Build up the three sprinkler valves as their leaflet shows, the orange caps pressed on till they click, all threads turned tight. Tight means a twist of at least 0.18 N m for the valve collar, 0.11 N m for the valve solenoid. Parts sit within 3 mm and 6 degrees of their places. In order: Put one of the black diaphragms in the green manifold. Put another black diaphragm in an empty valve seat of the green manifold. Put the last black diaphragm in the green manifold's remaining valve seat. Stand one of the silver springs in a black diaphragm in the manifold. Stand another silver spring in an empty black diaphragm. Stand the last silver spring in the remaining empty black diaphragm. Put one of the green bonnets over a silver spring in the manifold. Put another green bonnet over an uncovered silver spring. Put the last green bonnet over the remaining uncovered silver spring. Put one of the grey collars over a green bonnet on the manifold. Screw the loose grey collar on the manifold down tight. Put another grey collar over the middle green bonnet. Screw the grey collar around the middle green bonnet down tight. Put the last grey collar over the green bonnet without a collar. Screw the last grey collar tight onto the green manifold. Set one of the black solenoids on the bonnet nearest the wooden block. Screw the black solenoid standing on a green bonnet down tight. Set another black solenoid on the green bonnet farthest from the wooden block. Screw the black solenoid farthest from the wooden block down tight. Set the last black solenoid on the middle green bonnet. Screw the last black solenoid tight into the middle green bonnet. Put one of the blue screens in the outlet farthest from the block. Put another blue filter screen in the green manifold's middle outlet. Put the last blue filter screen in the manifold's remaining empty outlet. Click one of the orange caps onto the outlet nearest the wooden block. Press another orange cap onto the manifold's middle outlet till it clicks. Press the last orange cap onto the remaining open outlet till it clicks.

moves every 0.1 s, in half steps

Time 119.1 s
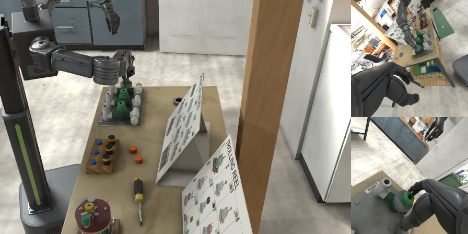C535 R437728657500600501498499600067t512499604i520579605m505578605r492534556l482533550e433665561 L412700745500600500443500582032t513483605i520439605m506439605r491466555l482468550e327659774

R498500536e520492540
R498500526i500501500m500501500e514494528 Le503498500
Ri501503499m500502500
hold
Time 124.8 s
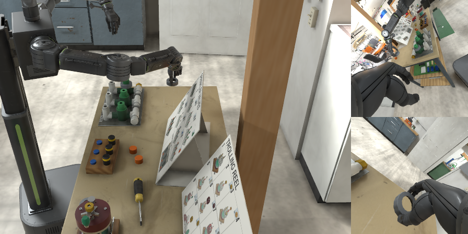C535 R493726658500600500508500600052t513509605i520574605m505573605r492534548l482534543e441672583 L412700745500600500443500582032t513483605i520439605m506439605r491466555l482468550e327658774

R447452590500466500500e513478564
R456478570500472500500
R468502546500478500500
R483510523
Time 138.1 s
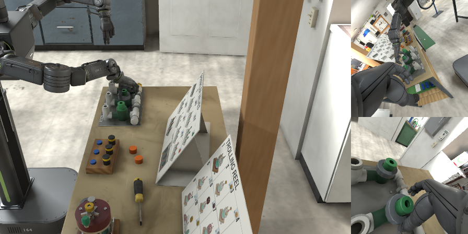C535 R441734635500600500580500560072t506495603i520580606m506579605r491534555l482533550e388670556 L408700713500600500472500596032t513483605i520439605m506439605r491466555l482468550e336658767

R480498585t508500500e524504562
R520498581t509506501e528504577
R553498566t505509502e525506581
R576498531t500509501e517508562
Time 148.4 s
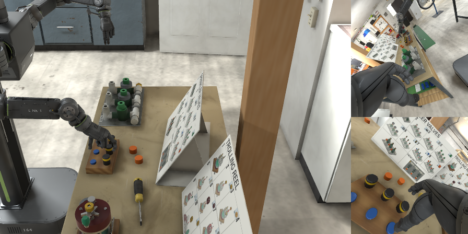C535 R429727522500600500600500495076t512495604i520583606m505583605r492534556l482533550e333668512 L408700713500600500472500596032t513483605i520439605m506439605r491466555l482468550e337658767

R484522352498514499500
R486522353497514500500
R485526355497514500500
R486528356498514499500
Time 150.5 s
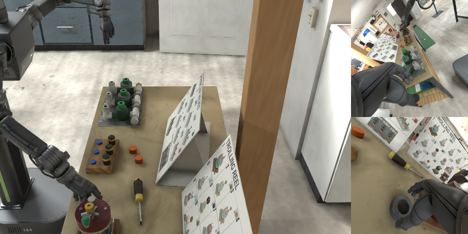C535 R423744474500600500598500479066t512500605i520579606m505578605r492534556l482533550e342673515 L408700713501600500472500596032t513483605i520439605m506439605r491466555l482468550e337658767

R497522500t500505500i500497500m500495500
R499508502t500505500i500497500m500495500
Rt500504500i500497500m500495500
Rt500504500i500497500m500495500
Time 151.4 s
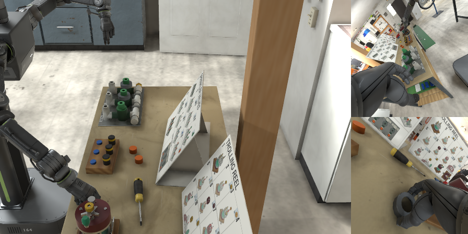C535 R423747474500600500598500478056t512504604i520571606m505573605r492534556l482533550e343675516 L408700713500600500472500596032t513483605i520439605m506439605r491466555l482468550e337658767

Rt501513500i500497500m500494500r500500498l500500498
Rt501520499i500494500m500491499
R498498503i499492499r500500497l501500498
Rt501518498i499490499m500490498l501500498
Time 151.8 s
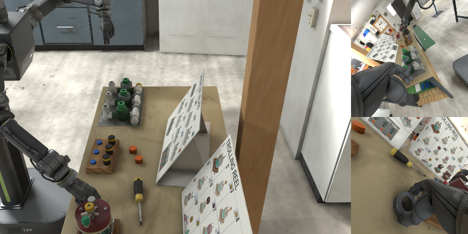C535 R423747474500600500598500478052t513507605i520572605m505571605r492534553l482533548e343675516 L408700713500600500472500596032t513483605i520439605m506439605r491466555l482468550e337658767

R498496503r500500498
R498496503r500500498l500500498
Rr500500498l500500498
hold
Rr500500498l500500498
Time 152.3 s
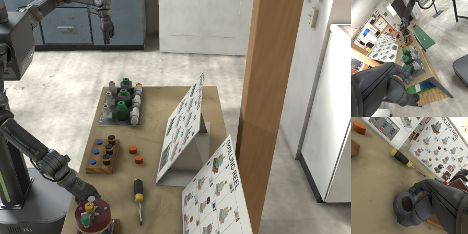C535 R423746474500600500598500478051t513507605i520572605m505571605r492534550l482533545e342674515 L408700713500600500472500596032t513483605i520439605m506439605r491466555l482468550e337658767

hold
R499492502500498500500
R499480504500496500500r500501498l500501499
R500458520500490500500
R502436544500484500500
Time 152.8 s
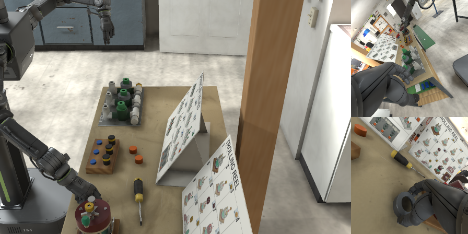C535 R423744475500600500598500481051t513507605i520572605m505571605r492534548l482534544e341673515 L408700713500600500472500596032t513483605i520439605m506439605r491466555l482468550e337658767

R506422574500478500500
R508422600500474500500
R510430619500472500500r499501499l500501499
R513440631500470500500
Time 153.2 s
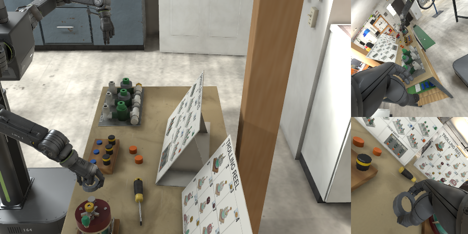C535 R424733488500600499600500493051t513507605i520572605m505571605r492535548l482534543e334669513 L408700713500600500472500596032t513483605i520439605m506439605r491466555l482468550e337658767

R514450637502470501500
R513458641502468501500
R514464644503468500500
R514468644503468500500
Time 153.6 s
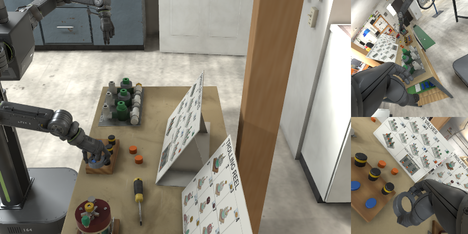C535 R427726510500600499599500510051t513507605i520572605m505571605r491535547l482535543e331668512 L408700713500600500472500596032t513483605i520439605m506439605r491466555l482468550e337658767

R512474645503468500500
R514476647502468501500
R514480647502470501500e540494507
R514482647502470501500e547492510
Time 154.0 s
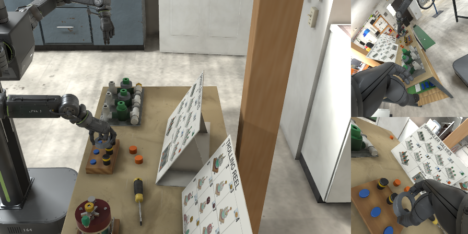C535 R429722533500600499596500527051t513507605i520572605m505571605r491535547l482535543e335668513 L408700713500600500472500596032t513483605i520439605m506439605r491466555l482468550e337658767

R514486647503470500500e555490516 Le501496498
R512488645501468498500
R514490644500468500500
R514492644500470500500
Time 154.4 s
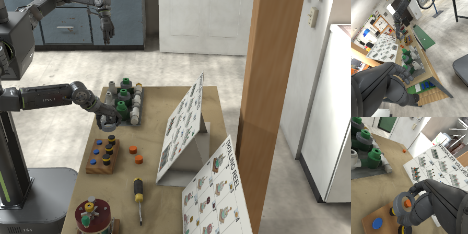C535 R432720556500600499590500543051t513507605i520572605m505571605r491535547l482535543e344666515 L408700713501600500472500596032t513483605i520439605m506439605r491466555l482468550e337658767

R514496644502470501500
R512500645502470501500e582494540
R512502645503470500500e586492548 Le503504500
R512506645501470498500
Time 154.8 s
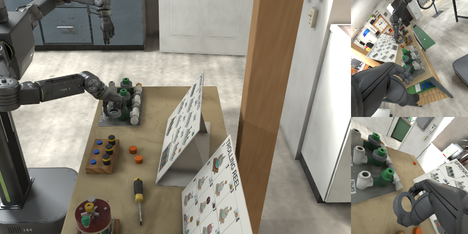C535 R434720579499600500582501557051t513507605i520572605m505571605r491535547l482535543e357665521 L408700713500600500472500596032t513483605i520439605m506439605r491466555l482468550e337658767

R512512640501470498500
R512518633501470498500
R510524611501474498500
R505526581501482498500
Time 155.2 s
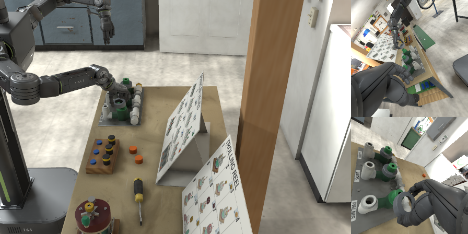C535 R437723600500600500572501570051t513507605i520572605m505571605r491535547l482535543e369666531 L408700713500600500472500596032t513483605i520439605m506439605r491466555l482468550e337658767

R503522547501488498500
R499514522
hold
hold
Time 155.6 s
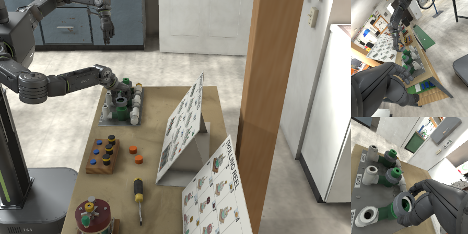C535 R437725607500600500568500573051t513507605i520572605m505571605r491535547l482535543e373668534 L408700713500600500472500596032t513483605i520439605m506439605r491466555l482468550e336658767

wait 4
R497500498
hold
R497500498
hold
hold
R500500497
R501502496
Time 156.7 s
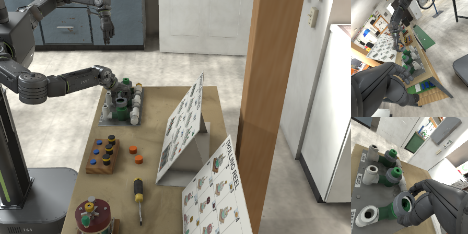C535 R437726606500600500568500573051t513507605i520572605m505571605r491535547l482535543e373668534 L408700713500600500472500596032t513483605i520439605m506439605r491466555l482468550e337658767

R501504496
R500508497
R498512499
R498514499
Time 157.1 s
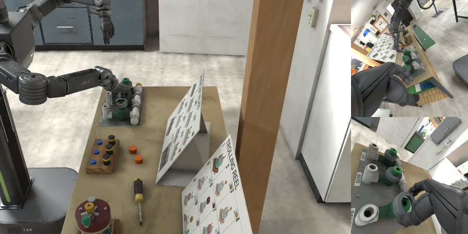C535 R438727606500600500568500573051t513507605i520572605m505571605r491535547l482535543e373668534 L408700713500600500472500596032t513483605i520439605m506439605r491466555l482468550e337658767

R498514499
R498514499e507502508
R497514500t500518498r500501500e507502508
R497514500e507502508
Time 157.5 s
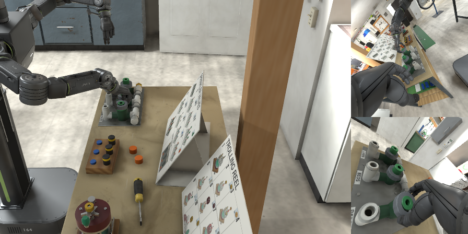C535 R438730606500600500568500573051t513507605i520572605m505571605r491535547l482535543e373669535 L408700713500600500472500596032t513483605i520439605m506439605r491466555l482468550e337658767

R498514499
R500512500
R503510500
hold
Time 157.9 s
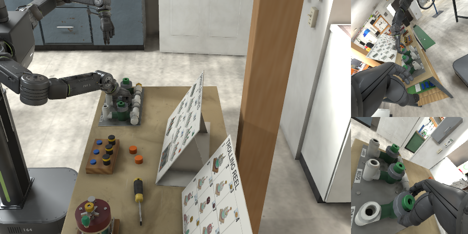C535 R438732606500600500568500573051t512507605i520571605m505571605r491536547l482535543e374670535 L408700713500600500472500596032t513483605i520439605m506439605r491466555l482468550e337658767

hold
R498502499
R498504499500502500500
R496506499499526502500e498512499
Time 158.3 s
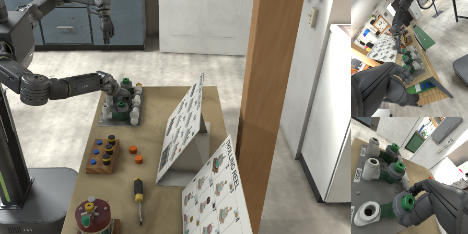C535 R438733606500600500568500573051t513507605i520571605m505571605r491536547l482535543e374670535 L408700713501600500472500596032t513483605i520439605m506439605r491466555l482468550e337658767

R494504498499566502500
R495502496499604502500
R495500496500630500500
R497500498500642497500e539520548
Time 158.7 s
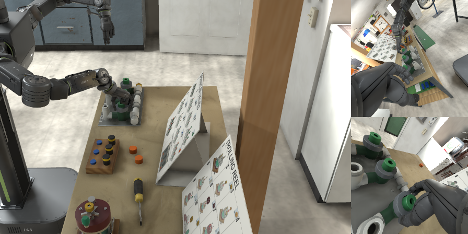C535 R438733606498600499593503537051t511508604i520572605m505572605r491536547l482535543e375672536 L408700713500600500472500596032t513483605i520439605m506439605r491466555l482468550e337658767

R496500499501648496500e557494571
R496500499499628494500t503517498i499489500e559474578
R497500498498586496500
hold
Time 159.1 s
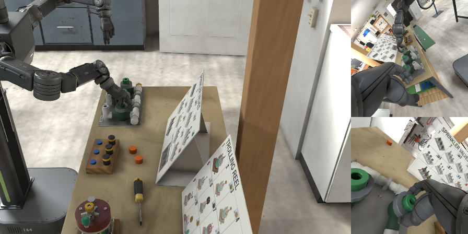C535 R437733606499600501595501468051t512507604i520572605m505571605r491536547l482535543e382671546 L408700713501600500472500596032t513483605i520439605m506439605r491466555l482468550e337658767

hold
hold
hold
R498500499
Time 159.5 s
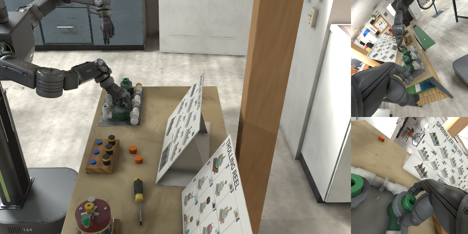C535 R437733606500600500592500461051t513507604i520571606m505570605r491536547l482535543e384670548 L408700713500600500472500596032t513483605i520439605m506439605r491466555l482468550e337658767

Rt501510500i499495500m500495500
R499498502500498500500t500501500i500499500m500499500e504488505
R499498502500496500500t500499500i500501500m500501500e504486505
Rt500499500i500502500m500502500e504486505
Rt500498500i500502500m500502500
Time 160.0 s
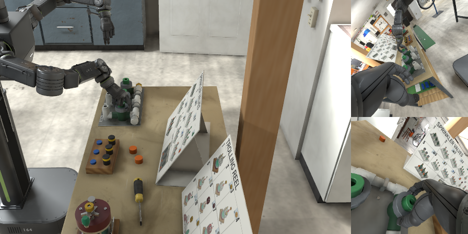C535 R437733606499600500593500462055t512505604i520573606m505572605r491536547l482535543e384668548 L408700713500600500472500596032t513483605i520439605m506439605r491466555l482468550e337658767

Rt500498500i500503500m500503500
R498500499500486500500t500494500i500506500m500507500r500500501l500500501
R498500499500456500500r500498505l500498505
R497498498500428500500r500499504l500499503
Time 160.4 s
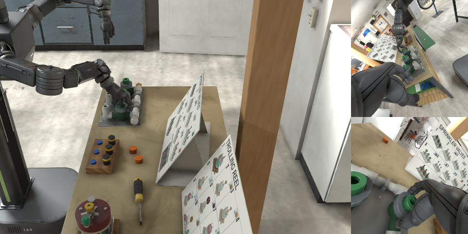C535 R438733607499600500595501470066t512500605i520579606m505578605r491535549l481535544e383668547 L408700713500600500472500596032t513483605i520439605m506439605r491466555l482468550e337658767

R498498496501408498500l501499505
R497498498503400500500r500498503l501499503e463488448
R498498496503398500500r500498503
R500496497502412497500l500500501
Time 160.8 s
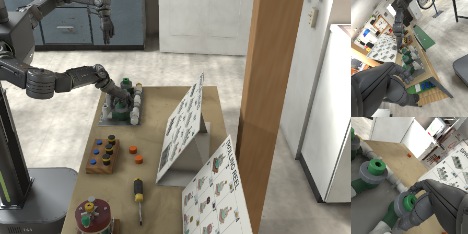C535 R437733606499600499598502521068t512498604i520579606m505580605r492533553l482533549e378666539 L408700713500600500472500596032t513483605i520439605m506439605r491466555l482468550e336658767

R501496498502442497500l500500501
R501496498502470497500r500501501
hold
Rr500501501
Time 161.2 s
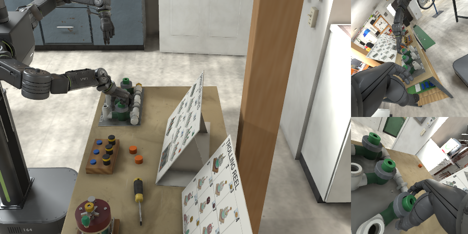C535 R438733606500600500589500545068t512498604i520579606m505580605r492533555l482533550e375665537 L408700713500600500472500596032t513483605i520439605m506439605r491466555l482468550e337658767

hold
hold
R497500498499486502500
R496500499499470502500
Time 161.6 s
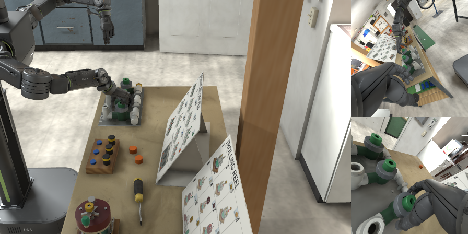C535 R438733606500600500588501548068t512498604i520579606m505580605r492534555l482533550e375665537 L408700713500600500472500596032t513483605i520439605m506439605r491466555l482468550e337658767

R498498499500462500500
R498498499501460498500e502488501 Le504500498
R498498499501460498500
R498494499501462498500
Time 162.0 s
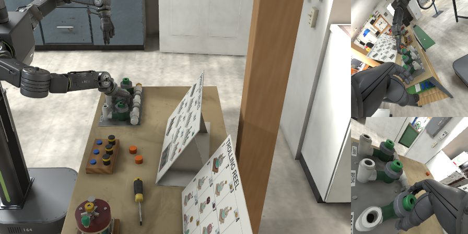C535 R437733606500600500575500566068t512498604i520579606m505580605r492534555l482533550e375664536 L408700713500600500472500596032t513483605i520439605m506439605r491466555l482468550e337658767

R498482499500472500500
R503468500
R520470500
R537480500
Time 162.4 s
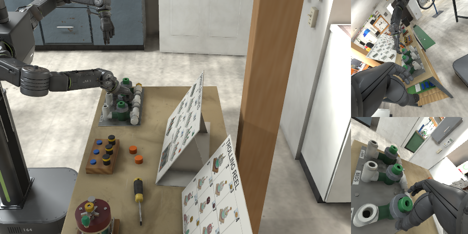C535 R439729606500600500568500573068t512498604i520579606m505580605r492534555l482533550e375662537 L408700713500600500472500596032t513483605i520439605m506439605r491466555l482468550e337658767

R536492504
R525498511
hold
hold
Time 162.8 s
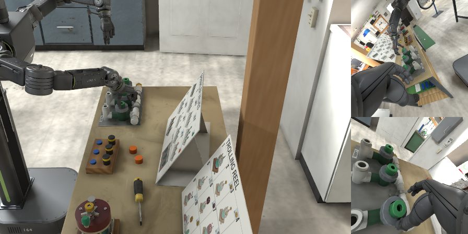C535 R443729608500600500568501573068t512498604i520579606m505580605r492534555l482533550e378663540 L408700713500600500472500596032t513483605i520439605m506439605r491466555l482468550e337658767

R499498502
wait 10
R497498500
hold
hold
hold
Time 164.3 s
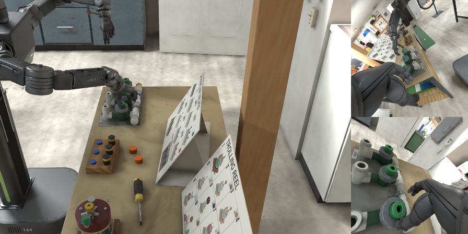C535 R444729608500600500568500573068t512498604i520579606m505580605r492534555l482533550e378663540 L408700713500600500472500596032t513483605i520439605m506439605r491466555l482468550e336658767

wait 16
R497500500
hold
hold
hold
R498498499
hold
hold
hold
R497498500
hold
hold
hold
hold
hold
hold
hold
hold
hold
hold
hold
hold
R499500502
hold
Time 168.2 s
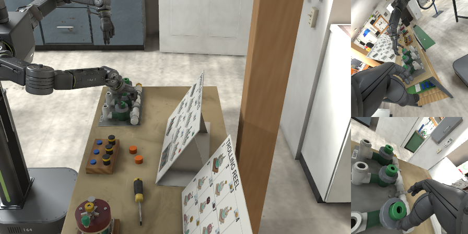C535 R444729608500600500568500573068t512498604i520579606m505580605r492534555l482533550e378663540 L408700713500600500472500596032t513483605i520439605m506439605r491466555l482468550e336658767

hold
hold
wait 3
R495498489
R491498481
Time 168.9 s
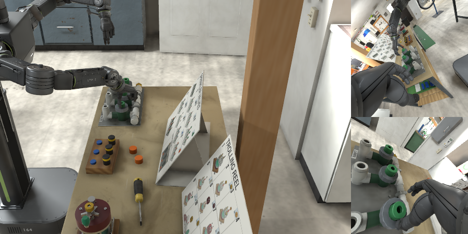C535 R444729608500600500568500573069t512498604i520579606m505580605r492534555l482533550e378663540 L408700713500600500472500596032t513483605i520439605m506439605r491466555l482468550e336658767

R473498483e483494480
R455498490e481490479
R459506495e486490485
R471512499e493498492
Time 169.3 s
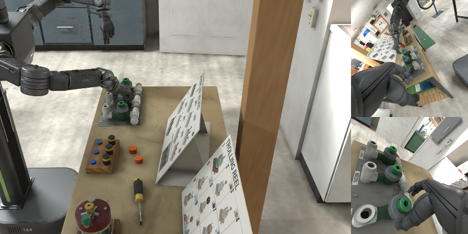C535 R438729606500600500568500573069t512498604i520579606m505580605r492534555l482533550e375662537 L408700713500600500472500596032t513483605i520439605m506439605r491466555l482468550e336658767

R488520499
R496520499502506501500
R496518499499536502500e500522497
R496510499499568502500
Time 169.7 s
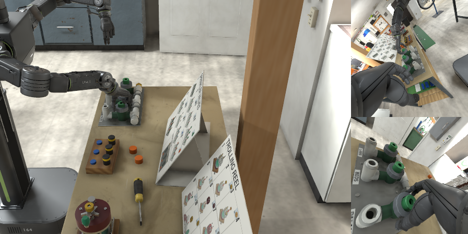C535 R437733606499600499575501566069t512498604i520579606m505580605r492534555l482533550e375663537 L408700713500600500472500596032t513483605i520439605m506439605r491466555l482468550e337658767

R497502500501568498500
R500496500502546497500
hold
hold
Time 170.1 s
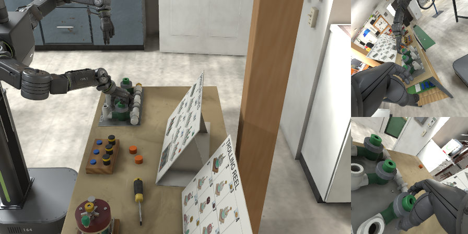C535 R437732606499600500589500546069t512498604i520579606m505580605r492534555l482533550e375665536 L408700713500600500472500596032t513483605i520439605m506439605r491466555l482468550e337658767

hold
hold
R496500499500464500500
R496500499499426502500
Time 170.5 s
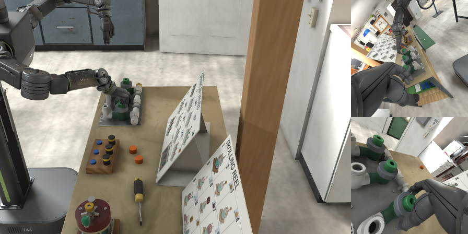C535 R437733606499600500585501553069t512498604i520579606m505580605r492534555l482533550e375665536 L408700713500600500472500596032t513483605i520439605m506439605r491466555l482468550e337658767

R500498497500398500500
R504496498501388498500
R503496500504382498500
R500494503506380499500
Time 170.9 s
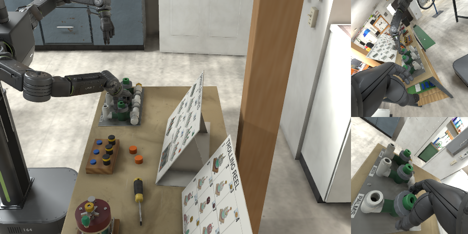C535 R438733606499600497540503592069t512498604i520579606m505580605r492534555l482533550e376668537 L408700713501600500472500596032t513483605i520439605m506439605r491466555l482468550e337658767

R498484503507402498500
R498470503
R511470513504472498500
R528480526e531494542
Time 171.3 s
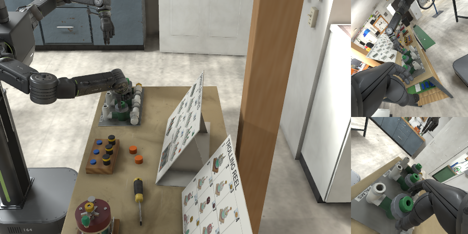C535 R438729607500600500506500600068t512498604i520579606m505580605r492534555l482533550e379672542 L408700713501600500472500596032t513483605i520439605m506439605r491466555l482468550e336658767

R529490531
R517496527
R503498520500500500500
hold
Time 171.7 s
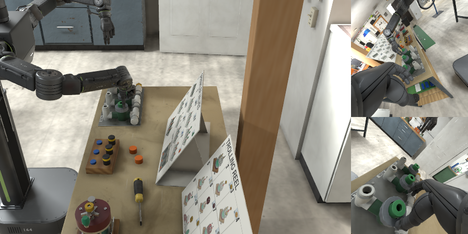C535 R442729611500600500506500600068t512498604i520579606m505580605r492534555l482533550e383671547 L408700713500600500472500596032t513483605i520439605m506439605r491466555l482468550e336658767

hold
hold
hold
hold
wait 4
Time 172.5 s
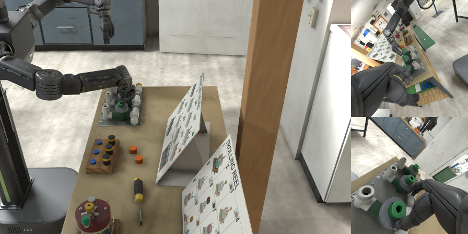C535 R441729612500600500506500600068t512498604i520579606m505580605r492534555l482533550e383671547 L408700713500600500472500596032t513483605i520439605m506439605r491466555l482468550e336658767

hold
hold
hold
hold
hold
hold
hold
hold
hold
hold
R497498500
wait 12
R496500499
hold
hold
hold
hold
R498498499
hold
hold
hold
R497498500
hold
hold
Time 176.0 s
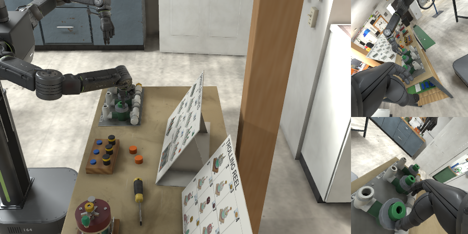C535 R441729612500600500506500600068t512498604i520579606m505580605r492534555l482533550e383671547 L408700713500600500472500596032t513483605i520439605m506439605r491466555l482468550e336658767

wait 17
R497500500
hold
hold
hold
hold
hold
hold
hold
R503498490
R504498481
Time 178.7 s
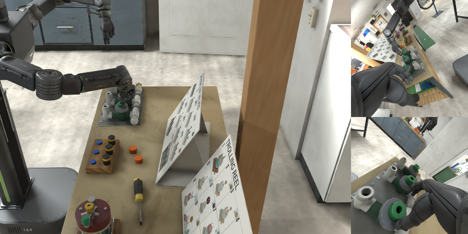C535 R441729612500600500506500600069t512498604i520579606m505580605r492534555l482533550e383671547 L408700713500600500472500596032t513483605i520439605m506439605r491466555l482468550e336658767

R488498469
R470498463
R468506469
R477512481
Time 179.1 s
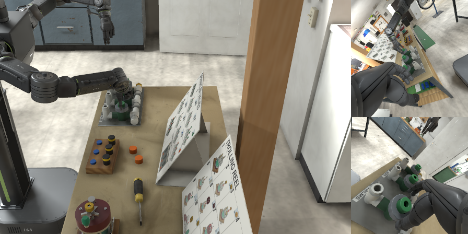C535 R438729607500600500506500600069t512498604i520579606m505580605r492534555l482533550e380672543 L408700713500600500472500596032t513483605i520439605m506439605r491466555l482468550e336658767

R490520490
R495522496500506500500
R498516499499538502500e487490483
R498508499497576500500e478466469
